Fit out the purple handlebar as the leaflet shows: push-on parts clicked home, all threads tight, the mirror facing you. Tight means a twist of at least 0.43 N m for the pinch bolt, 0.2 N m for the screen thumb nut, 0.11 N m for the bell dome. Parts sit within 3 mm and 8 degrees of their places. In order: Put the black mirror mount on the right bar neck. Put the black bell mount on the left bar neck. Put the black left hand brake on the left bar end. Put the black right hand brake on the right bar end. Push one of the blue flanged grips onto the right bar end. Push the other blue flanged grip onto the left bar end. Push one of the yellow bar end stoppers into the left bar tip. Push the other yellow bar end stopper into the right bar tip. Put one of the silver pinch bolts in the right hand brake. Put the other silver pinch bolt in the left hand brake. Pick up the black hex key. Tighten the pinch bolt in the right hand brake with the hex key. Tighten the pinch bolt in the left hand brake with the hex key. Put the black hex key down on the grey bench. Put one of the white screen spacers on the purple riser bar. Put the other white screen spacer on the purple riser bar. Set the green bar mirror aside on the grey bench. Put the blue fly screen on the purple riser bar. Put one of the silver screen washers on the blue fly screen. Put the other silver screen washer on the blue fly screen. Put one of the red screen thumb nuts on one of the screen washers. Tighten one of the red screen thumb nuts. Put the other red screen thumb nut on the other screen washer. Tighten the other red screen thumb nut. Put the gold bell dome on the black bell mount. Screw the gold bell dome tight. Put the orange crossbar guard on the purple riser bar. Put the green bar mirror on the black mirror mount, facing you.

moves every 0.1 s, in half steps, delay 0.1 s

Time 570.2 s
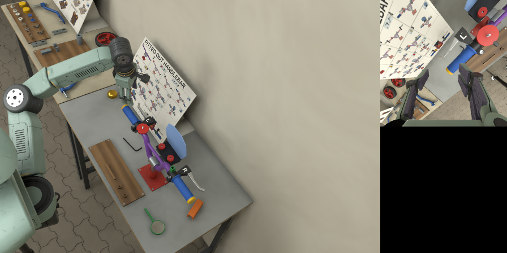C551 R475743479510598519484520403066e393722439

R465534552492410482500
R465536555490408484500
R467540556490408484500
R469542553490408484500
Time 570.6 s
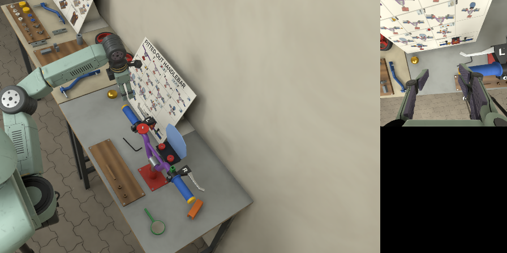C551 R468750491510598519550511414066e389723438

R471542551489410485500
R471544554489408485500
R474546554491408486500
R474550554491408486500
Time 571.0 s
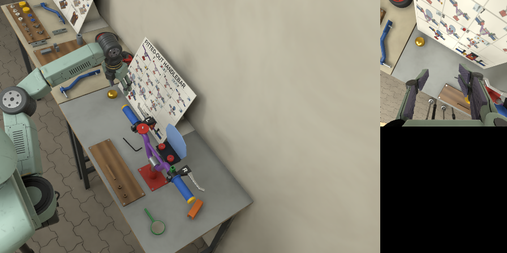C551 R461759502509598517594498465066e388726439

R475552553491410486500
R478554552491410486500
R479556554491410489500
R479560557489410491500
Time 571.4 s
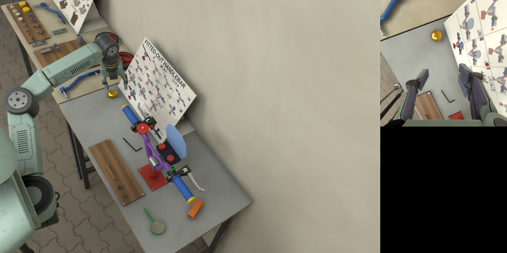C551 R457769513508599515597489523066e390730441

R479562557489412491500
R479564557492412491500
R480566559492412493500
R480568559492416493500
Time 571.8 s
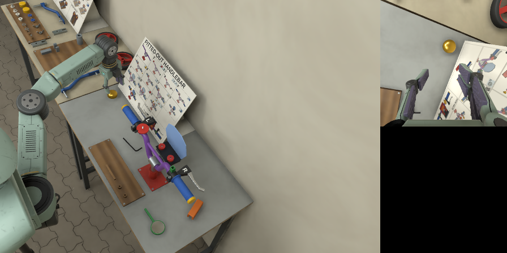C551 R451784526506599511553487584066e397737446

R480570559494422495500
R486560543497444497500
R492548527498464499500
R497530516500480500500
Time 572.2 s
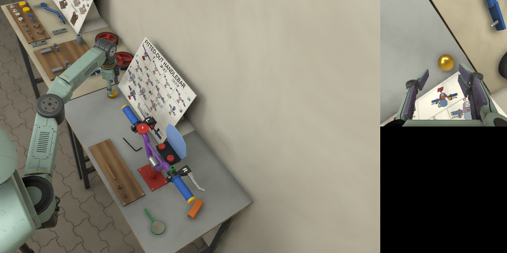C551 R447798538504600508501492600066e409745450

R498518509500490500500
R500508503500496500500
hold
R502500501
